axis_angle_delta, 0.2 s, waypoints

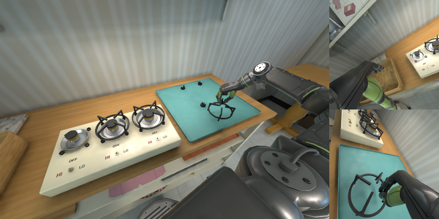R 337 -589 957, 0 1 -100, 79 61 1, 0, tips 16 39 123, 23 53 125, 6 53 124, -9 41 57, -21 39 53. L 303 385 1290, 0 0 -100, -100 0 0, 96, tips 15 12 123, 21 -106 124, 4 -106 125, -13 -107 122, -28 -104 102. Base. Head -32 43. Camera 90 -46 1361, 62 -38 -68, -52 -85 0

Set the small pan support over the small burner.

right position: 1.1 4.0 4.7; rotation: 0.89 -0.45 0.05 0.6; thumb: 1.0 5.0 -3.9; index: -0.6 -2.7 -1.7; middle: -0.3 -2.6 -1.8; ring: -0.1 0.1 -0.1; little: 0.0 0.1 -0.1
left position: 0.0 0.1 0.0; rotation: -0.99 0.12 0.05 0.1
base: 0.0 0.0 0.0
